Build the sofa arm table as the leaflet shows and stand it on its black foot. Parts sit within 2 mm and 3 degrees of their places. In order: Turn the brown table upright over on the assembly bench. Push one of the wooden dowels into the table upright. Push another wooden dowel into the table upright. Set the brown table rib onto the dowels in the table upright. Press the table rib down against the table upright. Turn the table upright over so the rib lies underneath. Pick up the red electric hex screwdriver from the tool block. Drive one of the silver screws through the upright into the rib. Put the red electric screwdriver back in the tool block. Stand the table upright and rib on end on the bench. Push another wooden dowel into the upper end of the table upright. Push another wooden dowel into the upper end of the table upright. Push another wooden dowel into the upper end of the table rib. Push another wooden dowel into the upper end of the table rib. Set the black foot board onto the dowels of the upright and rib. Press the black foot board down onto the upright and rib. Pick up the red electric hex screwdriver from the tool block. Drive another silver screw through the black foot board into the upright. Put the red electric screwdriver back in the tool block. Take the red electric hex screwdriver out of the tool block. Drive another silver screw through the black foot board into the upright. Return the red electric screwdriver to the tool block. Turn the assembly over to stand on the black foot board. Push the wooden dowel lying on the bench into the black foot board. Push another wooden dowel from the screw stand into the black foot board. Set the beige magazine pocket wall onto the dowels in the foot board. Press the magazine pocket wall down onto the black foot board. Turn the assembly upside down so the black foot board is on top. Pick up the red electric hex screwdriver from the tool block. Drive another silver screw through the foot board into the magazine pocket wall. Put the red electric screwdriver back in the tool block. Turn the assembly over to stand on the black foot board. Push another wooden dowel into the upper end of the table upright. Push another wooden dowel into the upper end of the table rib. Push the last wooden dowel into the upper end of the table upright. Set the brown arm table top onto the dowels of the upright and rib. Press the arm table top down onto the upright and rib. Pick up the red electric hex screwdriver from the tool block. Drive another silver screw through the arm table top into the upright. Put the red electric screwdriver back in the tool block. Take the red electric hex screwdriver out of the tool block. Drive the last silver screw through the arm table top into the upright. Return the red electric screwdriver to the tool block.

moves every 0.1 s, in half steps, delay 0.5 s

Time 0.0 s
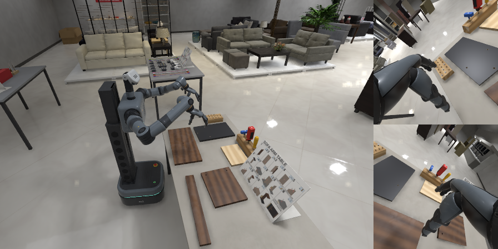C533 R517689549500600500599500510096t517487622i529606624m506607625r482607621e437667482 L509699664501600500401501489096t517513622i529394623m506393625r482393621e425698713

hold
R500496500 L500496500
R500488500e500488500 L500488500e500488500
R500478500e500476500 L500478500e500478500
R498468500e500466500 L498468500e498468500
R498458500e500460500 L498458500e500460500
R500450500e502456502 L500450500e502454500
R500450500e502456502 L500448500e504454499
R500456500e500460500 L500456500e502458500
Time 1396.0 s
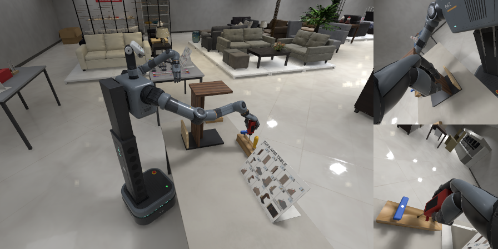C533 R621707563504600500600496495035t508525622i526574624m506579624r485571621e516655517 L473643647503599488478512597010t517466623i525440624m506440625r486439620e390635683

R498498500
hold
R498500502
R498502502
hold
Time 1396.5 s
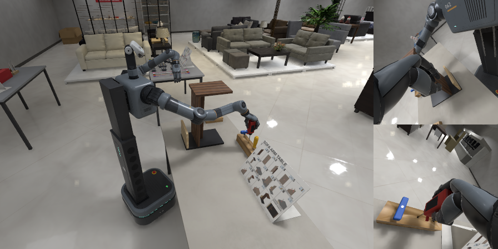C533 R620706564504600500600496495035t508525622i526574624m506579624r485571621e516655517 L473643647503599488478512597010t517466623i525440624m506440625r486439620e390635683

R498500500
R496498501
R496498501
R498498500
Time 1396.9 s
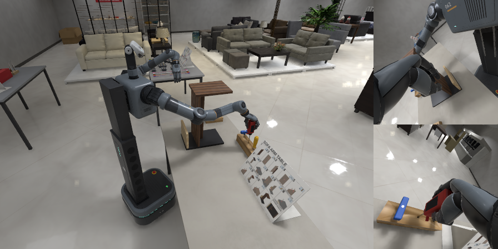C533 R620707564504600500600496495035t508525622i526574624m506579624r485571621e516655517 L473643647503599488478512597010t517466623i525440624m506440625r486439620e390635683

hold
R500500500
hold
hold
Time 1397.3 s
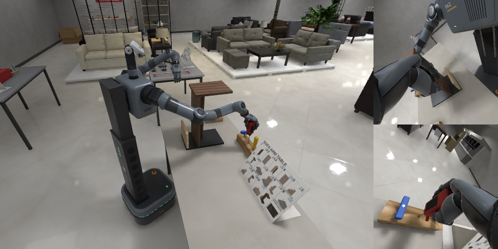C533 R620708564504600500600496495035t508525622i526574624m506579624r485571621e516656517 L473643647503599488478512597010t517466623i525440624m506440625r486439620e390635683

hold
R498508498
R500520498
R500526500
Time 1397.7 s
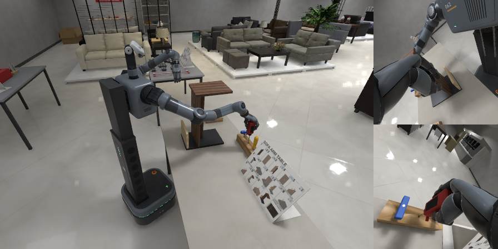C533 R620708564504600500600496495035t508525622i526574624m506579624r485571621e516656517 L473643647503599488478512597010t517466623i525440624m506440625r486439620e390635683

R500524502
R498526500
R498524500
R498520500
R498516500
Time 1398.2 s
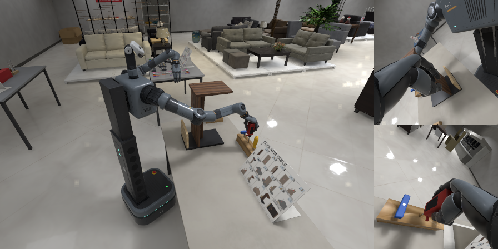C533 R620712564504600501600496496035t508525622i526574624m506579624r485571621e515657519 L473643647503599488478512597010t517466623i525440624m506440625r486439620e390635683

R498510500
R498506500
R498506500
R498508500
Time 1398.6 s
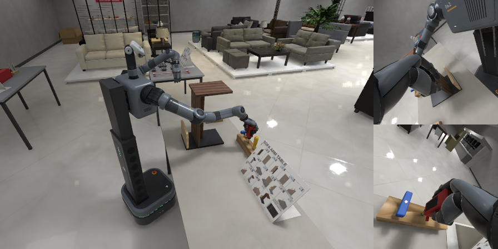C533 R620718564504600500600496496035t508525622i526574624m506579624r485571621e515658521 L473643647503599488478512597010t517466623i525440624m506440625r486439620e390635683

R498508500
hold
hold
hold
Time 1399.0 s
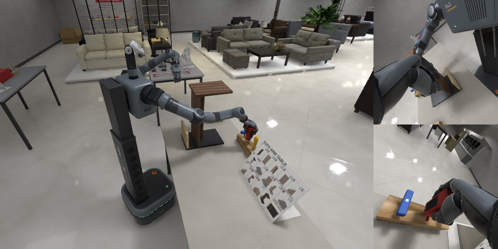C533 R620720564504600501600496496035t508525622i526574624m506579624r485571621e514659522 L472643647503599488478512597010t517466623i525440624m506440625r486439620e390635683

R498502500t509534488i498479494m500485496
R500498500t503512498i499493499m500495499
Rt500499500i500501500m500501500r500501500
Rt500499500r500502500
Rt500499500i500502500m500502500r500503500
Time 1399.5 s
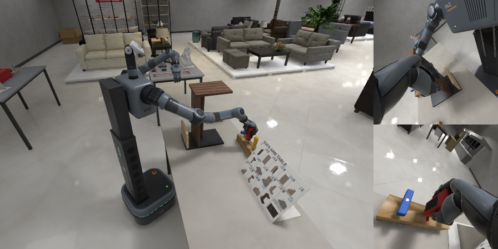C533 R620720564505600500600495496035t508525622i526574624m506579624r485571621e514659522 L472643647503599488478512597010t517466623i525440624m506440625r486439620e390635683

Rt500498500i500502500m500502500r500503500
Rt502494500i500505500m500505500r499506500
Rt506488500i501509500m500508500r499508500
Rt507491501i501507500
Rt506495501i500502500m500502500
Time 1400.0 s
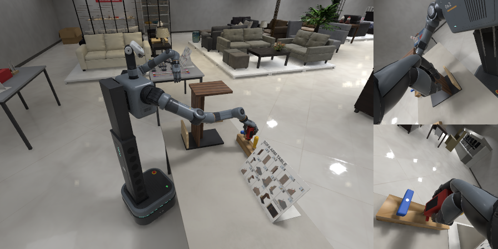C533 R620720564504600500600496496040t507522622i526576624m506582624r485573621e514659522 L472643647503599488478512597010t517466623i525440624m506440625r486439620e390635683

Rt504499501i500497500m500498500r500501500
Rm500495500
Rt502500500m500495500
Rm500495500
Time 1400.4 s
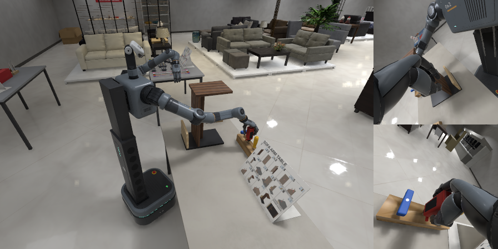C533 R620720564504600500600496496054t511515623i527583625m506588625r485579621e514659522 L472643647503599488478512597010t517466623i525440624m506440625r486439620e390635683

Rm500496500
Rt500496500i500504500m500501500r500504500
Rt500494500i501506500m500505500r499506500
Rm500506500
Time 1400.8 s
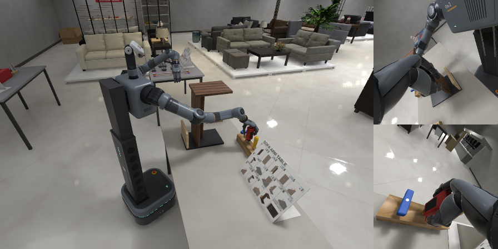C533 R620720564504600500600496495055t516512624i527581625m506586625r484581621e514659522 L472643647503599488478512597010t517466623i525440624m506440625r486439620e390635683

Rm500503500
hold
hold
hold
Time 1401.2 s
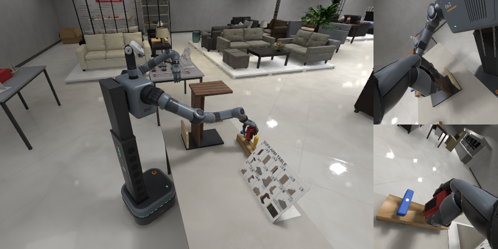C533 R620720564504600500600496496056t517510623i527583625m506584625r484583621e514659522 L472643647503599488478512597010t517466623i525440624m506440625r486439620e390635683

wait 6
R500502500
hold
hold
hold
R500500498500490500500
R503502496500480502500
R503502495499478504500
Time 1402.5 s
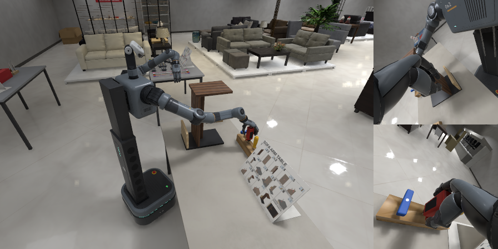C533 R620720564504600500600496495064t517506623i527587625m506588625r484587621e514659522 L472643647503599488478512597010t517466623i525440624m506440625r486439620e390635683

R503500495500478502500
R503502495500478502500
R503504495500478502500
R505502497500478502500
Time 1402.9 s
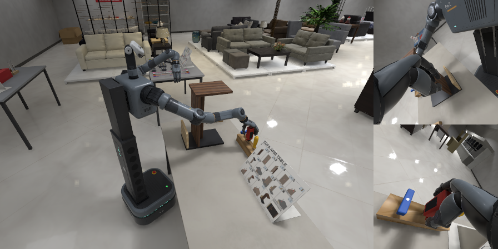C533 R620721563503600501600497503064t517506623i527587625m506588625r484587621e514659522 L472643647503599488478512597010t517466623i525440624m506440625r486439620e390635683

R503502496500480502500
R502500500500488502500
R500500498
hold
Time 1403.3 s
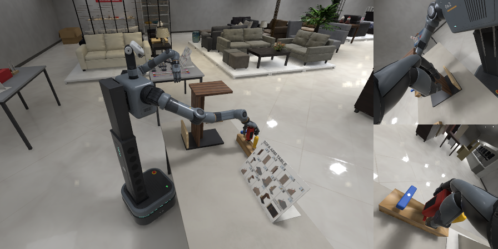C533 R621721562502600500598498520064t517506623i527587625m506588625r484587621e515657521 L472643647503599488478512597010t517466623i525440624m506440625r486439620e390635683

Rt500504500i500497500m500497500r500498500
Rt500506500i499494500m500495500r500495500
Rm500495500
Rt500505500i499495500m500495500r500495500
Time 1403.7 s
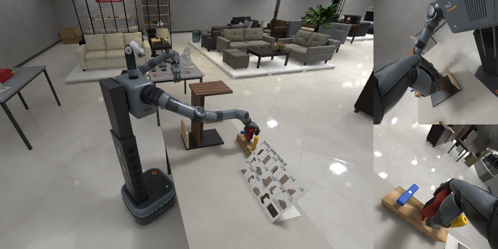C533 R622722562500600500596500530064t517506623i527587625m506588625r484587621e516656523 L472643647503599488478512597010t517466623i525440624m506440625r486439620e390635683

Rt500504500i500495500m500495500r500495500
Rt500504500i500495500m500495500r500495500
Rt500504500i500495500m500495500r500495500
Rt500504500i500495500m500495500r500495500
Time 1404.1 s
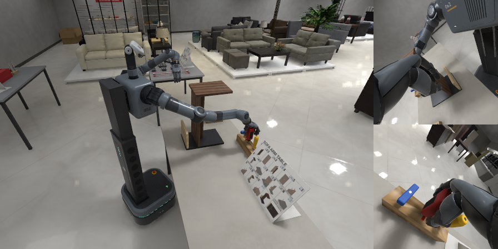C533 R622722562500600500596500529055t517511623i527582625m506584625r484583621e516656523 L472643647503599488478512597010t517466623i525440624m506440625r486439620e390635683

Rt500504500i500495500m500495500r500495500
Rt500504500i500501500m500495500r500495500
Rt500499500i500501500m500495500r500495500
Rt501507499i500495499m500498499r500495500
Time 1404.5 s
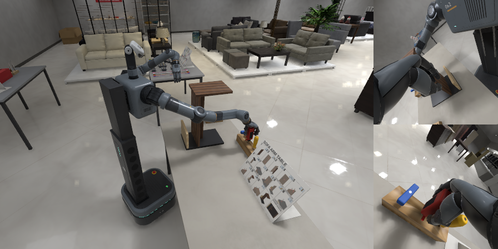C533 R622722562500600500596500529047t517515623i526577625m506579625r485578621e516656523 L472643647503599488478512597010t517466623i525440624m506440625r486439620e390635683

Rt502527493i499483496m500492497
Rt505544483i498474492m500487495
Rt506547479i498472491m500485495
Rt507547479i498471490m500483494r500499500
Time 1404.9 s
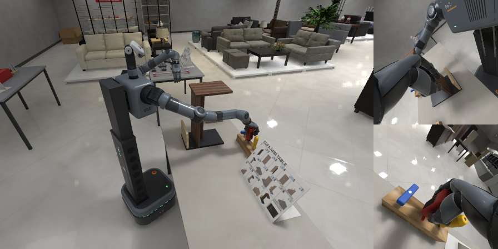C533 R622722562500600500596500529040t517518624i526575625m506574625r485572621e516656523 L472643647503599488478512597010t517466623i525440624m506440625r486439620e390635683

Rm500482494r500498500
hold
hold
R500490500
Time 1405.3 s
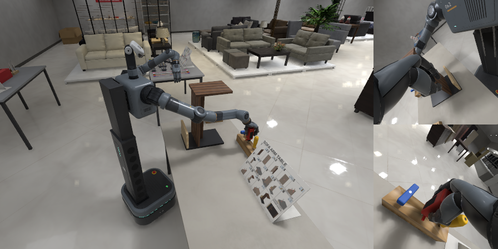C533 R622722562500600500596500529035t515522623i526573624m506574624r486568621e516656523 L472643647503599488478512597010t517466623i525440624m506440625r486439620e390635683

R500478500e503488484
R500458500
R500444500
R498436502
R500434502
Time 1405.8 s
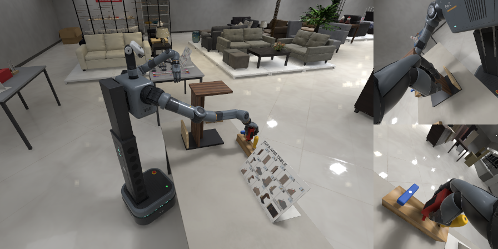C533 R621722562500600500596500529035t515522623i526573624m506574625r486567621e516656522 L472643647503599488478512597010t517466623i525440624m506440625r486439620e390635683

R500436500
R498434500
R493426496
R485418493t510546479i497470490
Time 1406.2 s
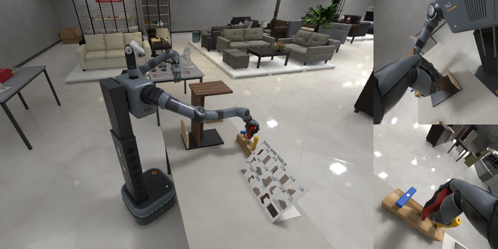C533 R622715562500600500596500529035t515522623i526573624m506574625r486567621e517653518 L473643647503599488478512597010t517466623i525440624m506440625r486439620e390635683

R476414487
R467416481500502500500e493466445
R454422474500506500500e485462434
R443428468502510502500
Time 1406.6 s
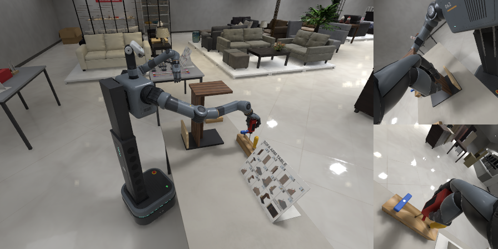C533 R621699562500600500596500529035t515522623i526573624m506574625r486567621e517648512 L473644647503599488478512597010t517466623i525440624m506440625r486439620e390635683

R438430463502510502500
R434432462500510500500
R434432462500510500500
R436432463502510502500
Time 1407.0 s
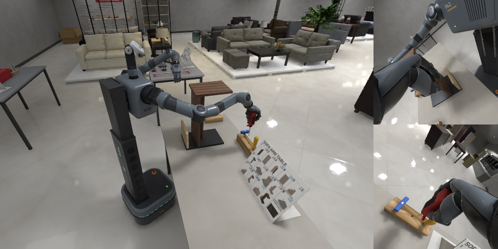C533 R617684559501600500596499528035t516522623i526574624m506574625r486567621e517643504 L473644647503599488478512597010t517466623i525440624m506440625r486439620e390635683

R438434463502510502500
R437436467500510502500
R435436468500510502500e462486464
R433436466500510502500
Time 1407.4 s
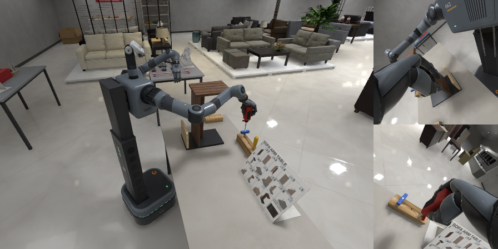C533 R602667550501600500598499520035t516522623i526574624m506574625r486567621e508631484 L473643647502599488478512597010t517466623i525440624m506440625r486439620e390635683

R435434460499510504500
R437432459499510504500
R435434460500512502500
R438438463500510502500
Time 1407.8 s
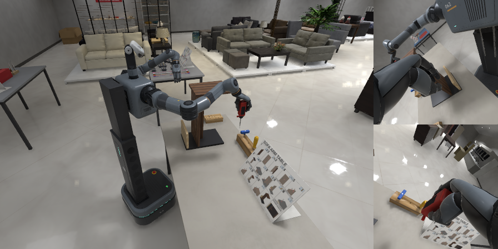C533 R590655544501600500599499514035t516522623i526574624m506574625r486566621e501620476 L473643647503599488478512597010t517466623i525440624m506440625r486439620e390635683

R460458476500506502500
R486486491
hold
hold
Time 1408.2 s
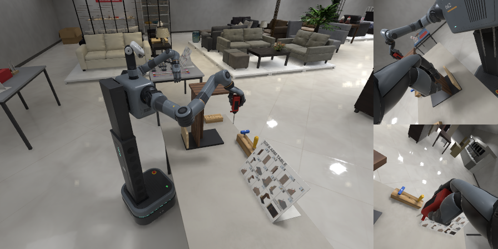C533 R576641536501600500600499507035t517522623i526574624m506574625r486566621e495628470 L473643647503599488478512597010t517466623i525440624m506440625r486439620e390635683

hold
hold
R496494499
hold
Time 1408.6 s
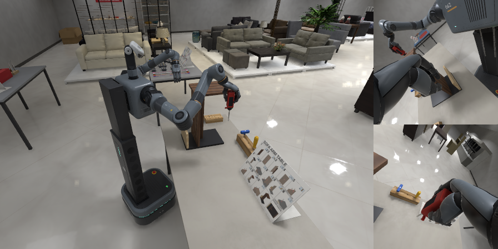C533 R567632531501600500600499501035t517522623i526574624m506574625r486566621e493632469 L472643647503599488478512597010t517466623i525440624m506440625r486439620e390635683

R498496500
hold
hold
hold
